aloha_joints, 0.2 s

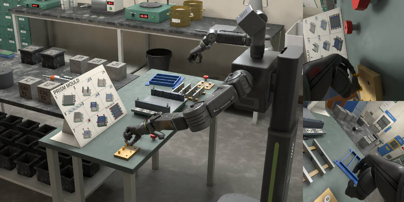R joints 84 79 -80 98 87 -57 4, 533 -404 956, 0 0 -100, 97 26 0, 11, tips 14 23 91, 14 56 91, 6 37 63, -8 34 56, -18 32 50. L joints 60 83 -89 113 6 -43 31, 507 447 825, 37 65 -67, -87 50 1, 0, tips 15 -30 89, 17 -47 91, 5 -37 58, -8 -34 51, -18 -33 46. Torso joints 655. Base. Camera -427 1887 1815, 44 -80 -41, -88 -48 -1
[1.048, 1.450, -1.553, 1.981, 0.105, -0.752, 0.537, 0.00, 0.015, -0.030, 0.089, 0.017, -0.047, 0.091, 0.005, -0.037, 0.058, -0.008, -0.034, 0.051, -0.018, -0.033, 0.046, 1.473, 1.382, -1.400, 1.708, 1.518, -1.002, 0.073, 0.13, 0.014, 0.023, 0.091, 0.014, 0.056, 0.091, 0.006, 0.037, 0.063, -0.008, 0.034, 0.056, -0.018, 0.032, 0.050, 0.655, 0.000, 0.000, 0.000]

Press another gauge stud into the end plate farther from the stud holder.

[1.087, 1.467, -1.524, 2.026, 0.211, -0.781, 0.476, 0.00, 0.015, -0.034, 0.087, 0.017, -0.041, 0.088, 0.005, -0.037, 0.055, -0.008, -0.034, 0.050, -0.018, -0.034, 0.044, 1.473, 1.382, -1.400, 1.708, 1.518, -1.002, 0.072, 0.14, 0.015, 0.023, 0.091, 0.014, 0.055, 0.092, 0.006, 0.037, 0.062, -0.008, 0.034, 0.055, -0.018, 0.032, 0.050, 0.655, 0.000, 0.000, 0.000]
